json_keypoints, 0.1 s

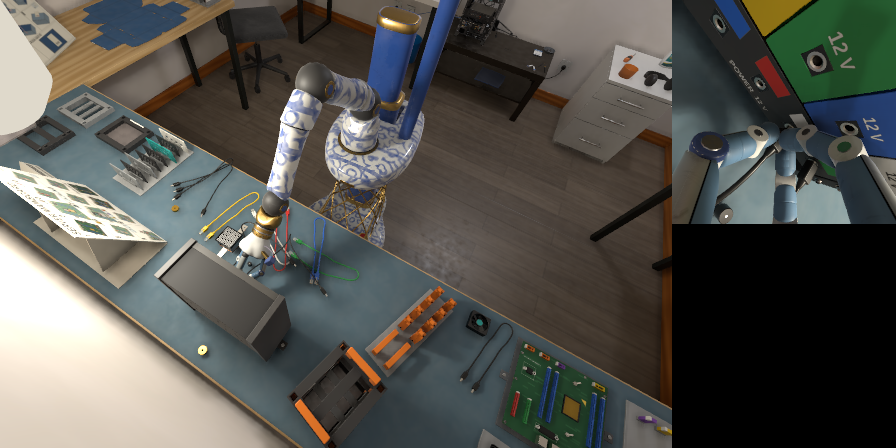R 730 -78 74, 75 -7 -65, 24 -90 37, 5, tips 0 -13 146, 4 2 143, -12 9 146. Base. Camera 937 270 953, -49 -18 -85, -44 90 7
{"arm": {"points": [639.0, -69.2, 152.0, 726.6, -66.4, 69.0, 732.6, -89.1, 78.4], "thumb": [0.0, -13.1, 146.3], "index": [3.5, 2.1, 143.0], "middle": [-12.1, 8.5, 146.4]}, "base": [0.0, 0.0, 0.000]}

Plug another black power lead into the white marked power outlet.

{"arm": {"points": [631.5, -69.3, 146.5, 721.9, -65.7, 66.4, 728.1, -90.8, 77.2], "thumb": [0.0, -15.1, 146.3], "index": [5.5, 3.1, 143.0], "middle": [-13.1, 8.5, 146.4]}, "base": [-0.2, 0.1, 0.000]}
